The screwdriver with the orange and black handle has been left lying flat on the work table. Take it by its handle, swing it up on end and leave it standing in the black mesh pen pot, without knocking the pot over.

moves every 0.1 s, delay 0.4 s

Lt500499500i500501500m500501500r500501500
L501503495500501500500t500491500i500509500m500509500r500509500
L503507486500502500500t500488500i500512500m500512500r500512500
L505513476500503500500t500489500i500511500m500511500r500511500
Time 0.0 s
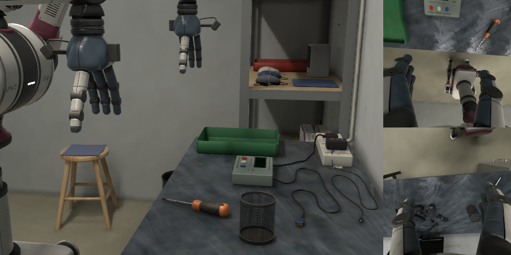C514 R452539459500600500518500598126t500425645i523574647m500574647r477574647e387489414 L496530588500600500482500402126t500576645i523426647m500426647r477426647e419456577

L507519468500504500500t500491500i500511500m500511500r500511500e509506498
L509524461500505500500t500493500i500511500m500511500r500511500e512506504
L510526458500505500500t500494500i500511500m500511500r500511500e514508503
L509528457500505500500t500494500i500511500m500511500r500511500e520512502
L510528457499505499500t500493499i500511500m500511500r500511500e520514500
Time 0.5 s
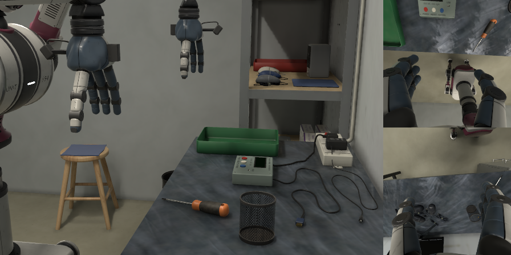C514 R452539459500600500518500598126t500425645i523574647m500574647r477574647e387489414 L498534581500600500479500402107t500564645i523439647m500439647r477439647e420457575

L510530458499505499500t500492499i500511500m500511500r500511500e522518497
L509531458499505500500t500491500i500504500m500504500r500504500e522521495
L509533459499505500500t500491500i500505500m500505500r500505500e523524495
L509534461499505499500t500490500e524527492
L508536463500505499500t500501500i500501500m500501500r500501500e521530487
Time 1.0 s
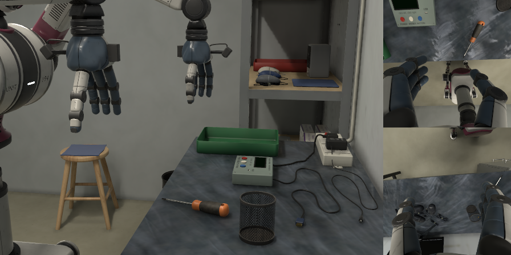C514 R452539459500600500518500598126t500425645i523574647m500574647r477574647e387489414 L504550556500600501469500405078t500553645i523457647m500457647r477457647e431465575

Re500500500 L508538464500505499500t500492499i500506499m500506499r500506499e520533487
L507541466499505500500t500497500i500501500m500501500r500501500e520536489
L507543469499506500500e519539490
L506545473500506499500t500495500i500501500m500501500r500501500e516540489
L505546477500506499500t500497500i500499500m500499500r500499500e515542491
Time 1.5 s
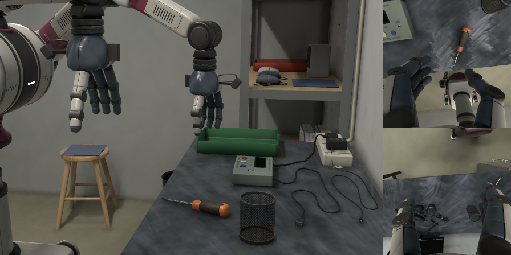C514 R452539459500600500518500598126t500425645i523574647m500574647r477574647e387489414 L508567538500600501461501408067t500546645i523461647m500461647r477461647e441477571

L504546482499505500500t500498500e514541495
L503543488499505500500e512536499
L502535494500504499500e508528500
L501525497500503499500
L500514499
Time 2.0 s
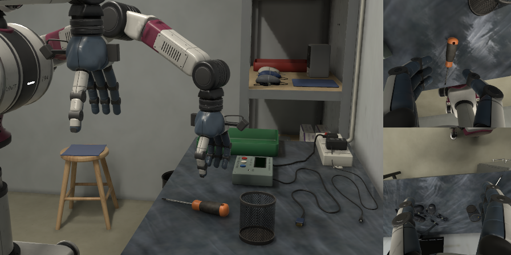C514 R452539459500600500518500598126t500425645i523574647m500574647r477574647e387488414 L511590523499600501452500412059t500540645i523463647m500463647r477463647e451498565

L500507500
hold
hold
hold
L500505500t500495500i500505500m500505500r500505500
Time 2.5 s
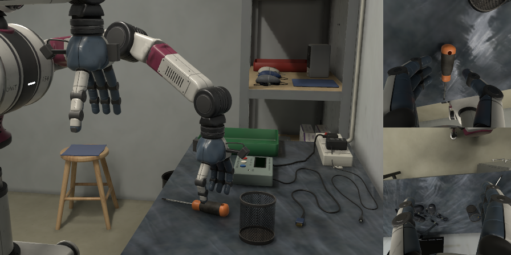C514 R452539459500600500518500598126t500425645i523574647m500574647r477574647e387489414 L512604520500600500447500415060t500540645i523462647m500462647r477462647e455512564

L500512500
L499517500t500495500i500505500m500505500r500505500
L500517500t500495500i500505500m500505500r500505500
L500514500499501499500t500495500i500505500m500505500r500505500
L500509500t500495500i500505500m500505500r500505500e503506503
L500506500500500500500t500494500i500505500m500505500r500505500e502506504
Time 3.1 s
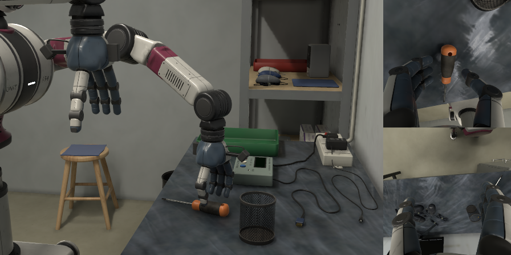C514 R452539459500600500518500598126t500425645i523574647m500574647r477574647e387489414 L512606520500600500447500415054t500537645i523465647m500465647r477465647e455514564

Lt500494500i500505500m500505500r500505500e502505503
L500502500t500494500i500505500m500505500r500505500
Lt500494500i500505500m500505500r500505500
Lt500494500i500505500m500505500r500505500
Lt500497500i500505500m500505500r500505500
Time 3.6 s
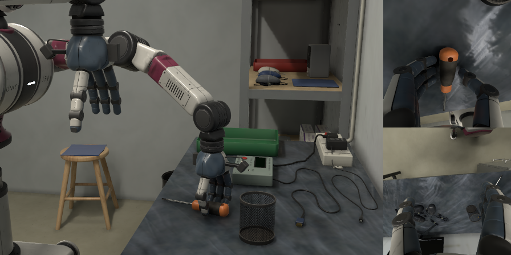C514 R452539459500600500518500598126t500425645i523574647m500574647r477574647e387489414 L512613520500600500447500415041t500531645i523472647m500472647r477472647e456519565

Lt500499500i500501500m500501500r500505500
Lt500500499r500505500
Lt500491498i500505499m500505499r500503499
Lt500479492i500512496m500511496r500508496
Lt500468485i500517494m500517494r500515494
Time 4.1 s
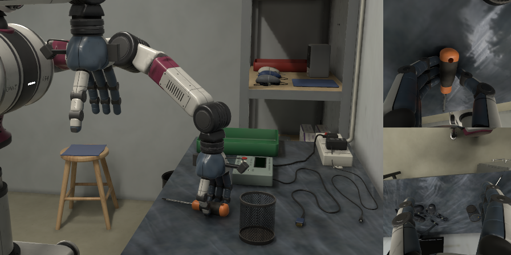C514 R452539459500600500518500598126t500425645i523574647m500574647r477574647e387489414 L512613520500600500447500415030t500525646i523477647m500477647r477479647e456519565

Lt500467483i500519493m500519493r500517493
Lt500468484
L500495500t500469485
L500488500
L501478499499500499500
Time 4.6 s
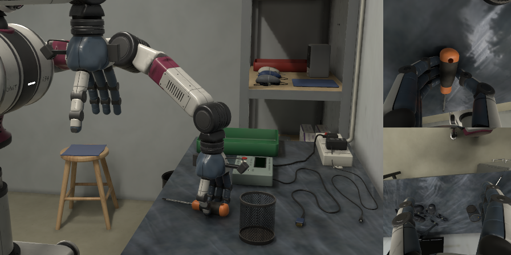C514 R452539459500600500518500598126t500425645i523574647m500574647r477574647e387489414 L512613520500600500447500415026t500523645i523479647m500478647r477481646e456519565

L501468497497501497500
L502462495495503493500
L502461494492505489500
L503462493490505487500
L503463491489506487500
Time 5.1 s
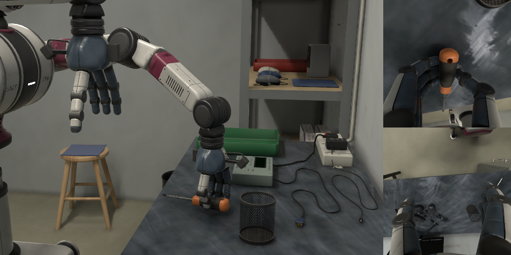C514 R452539459500600500518500598126t500425645i523574647m500574647r477574647e387489414 L512609520501600499447500415026t500522644i523478647m500478647r477481646e456515566

L504464489489506487500e490466516
L505465488489506487500e490471514
L505466487489505486500e490475511
L506468485489505486500
L506469484489506486500
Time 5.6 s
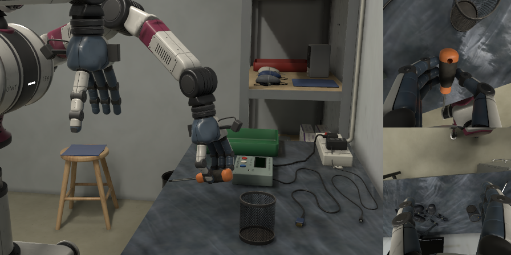C514 R452539459500600500518500598126t500425645i523574647m500574647r477574647e387489414 L514589516520597484440499420026t500522644i523478647m500478647r477481646e451492571

L507472485490506487500
L508473484490506486500
L507474483489506486500
L507475483489506486500
L508478483489505486500
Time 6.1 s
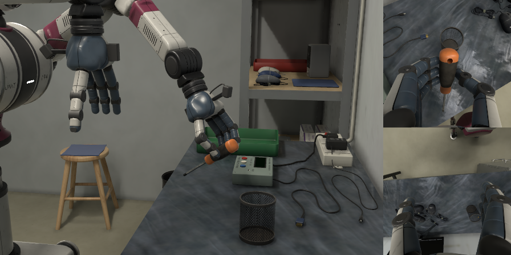C514 R452539459500600500518500598126t500425645i523574647m500574647r477574647e387488414 L517571508540583463432500427026t500522644i523478647m500478647r477481646e446479577

L509481483489505486500
L508483483489506486500
L507485484489506486500
L507488484489506486500
L507490484489506486500e505513490
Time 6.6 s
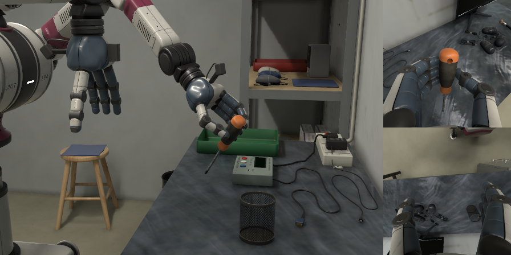C514 R452539459500600500518500598126t500425645i523574647m500574647r477574647e386488414 L521557499554562444425505434026t500522644i523478647m500478647r477481646e443475576

L508493486489505486500e507517489
L507496487489505487500
L505497489490505488500
L503501491492504490500
L505504491495502493500
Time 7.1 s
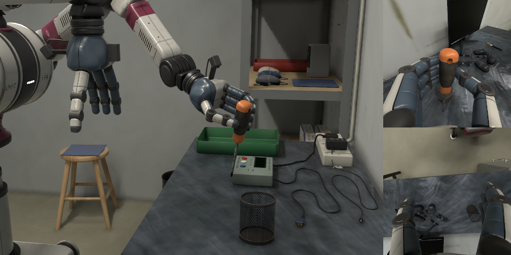C514 R452539459500600500518500598126t500425645i523574647m500574647r477574647e387488414 L526549490560535428421513440026t500522644i523478647m500478647r477481646e444479573

L504505493497501496500e509515501
Le506508503
hold
Lt500470486i500519493m500519493r500518493
hold
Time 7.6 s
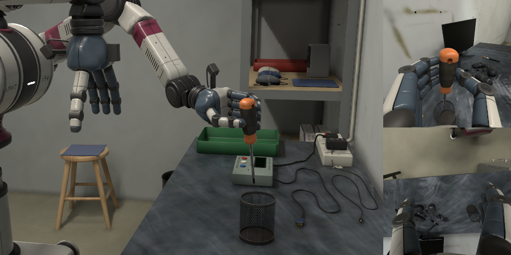C514 R452539459500600500518500598126t500425645i523574647m500574647r477574647e387489414 L529548484559512420420520444026t500522644i523478647m500478647r477481646e449489570

hold
hold
L499513499502500497500
L499530497505500494500e508521497
L499545496507500492500e513532499
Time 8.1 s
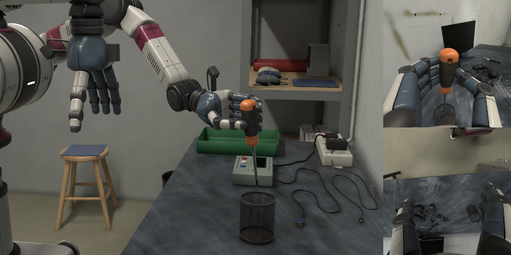C514 R452539459500600500518500598126t500425645i523574647m500574647r477574647e387489414 L529549483558510419420520444026t500522644i523479647m500478647r477481646e451491571

L499549497508499492500e513536498
L497549497508499492500e511537498
L498543497507499492500e507534496
L499535498506500494500e503528494
L499526499504500496500e502521497
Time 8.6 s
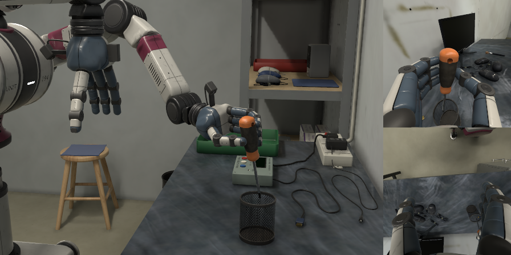C514 R452539459500600500518500598126t500425645i523574647m500574647r477574647e387489414 L529560482559510420421529446026t500522644i523479647m500478647r477481646e454499570

L499516499503500497500e503515502
L499511500e503511504
Le502505503
L500506501i500514495m500519493
hold
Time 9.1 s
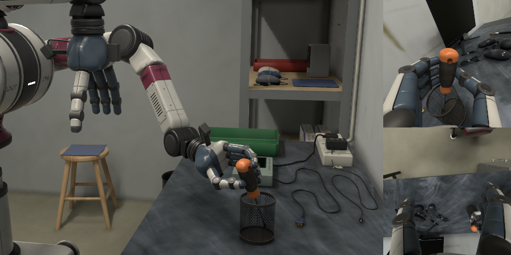C514 R452539459500600500518500598126t500425645i523574647m500574647r477574647e387488414 L528580481561512422426545449026t500522644i523479647m500479647r477481646e457515568

hold
hold
L500503502t500484495i500507498m500510497r500510497
L499503503t500501500i500501500m500501500r500501500
L498503504t500502500i500499500m500499500r500499500
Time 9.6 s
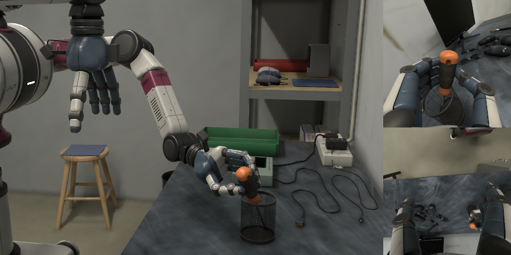C514 R452539459500600500518500598126t500425645i523574647m500574647r477574647e387489414 L528582480561512422427547450025t500522644i523483646m500479647r477480646e458518569

L497502506t500502500i500497500m500497500r500497500
L494501510t500503500i500496500m500496500r500497500
L490498515t500507499i500489500m500492499r500492499
L483492522t500516500i500479500m500485499r500482499
L478484529t500515500i500475500m500486500r500482499
L474475532500500500500i500486500r500489500
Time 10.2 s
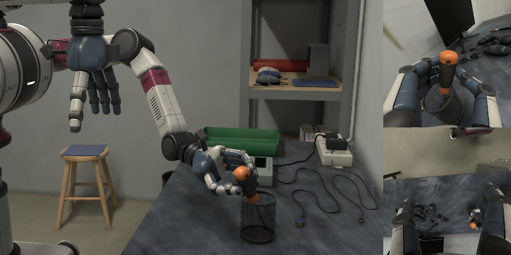C514 R452539459500600500518500598126t500425645i523574647m500574647r477574647e387489414 L527582482561512422427547450031t500525645i523481646m500476647r477477647e458517570

L474470532t500506500i500496500r500497500
L479472526
L486479518
L493488509
hold
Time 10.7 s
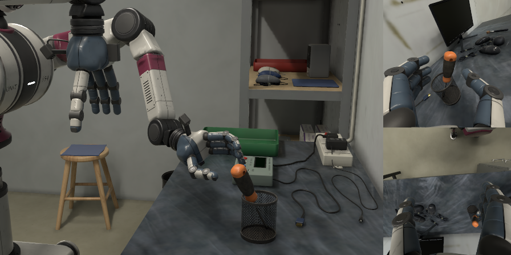C514 R452539459500600500518500598126t500425645i523574647m500574647r477574647e387489414 L516575496562513422427547450061t500540645i523457646m500460647r477459646e458504578

hold
L500500500
hold
hold
hold
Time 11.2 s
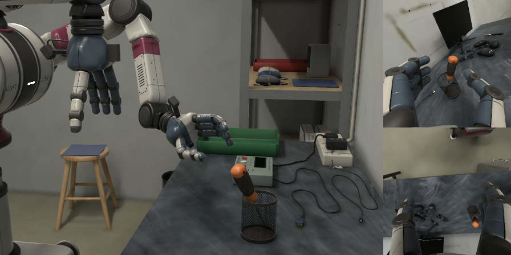C514 R452539459500600500518500598126t500425645i523574647m500574647r477574647e387489414 L511567502562513422427547450064t500542645i523459646m500460647r477459646e456492584

hold
hold
hold
hold
hold
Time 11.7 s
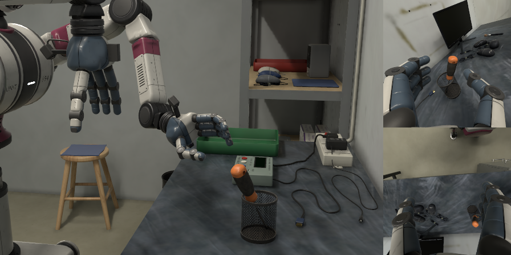C514 R452539459500600500518500598126t500425645i523574647m500574647r477574647e387488414 L511567502562513422427547450064t500542645i523459646m500460647r477459646e456492585

hold
hold
hold
hold
hold
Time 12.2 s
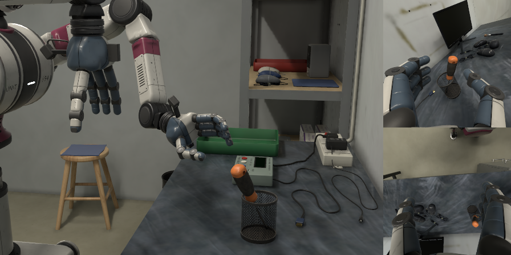C514 R452539459500600500518500598126t500425645i523574647m500574647r477574647e387489414 L511567502562513422427547450064t500542645i523459646m500460647r477459646e456492585

done
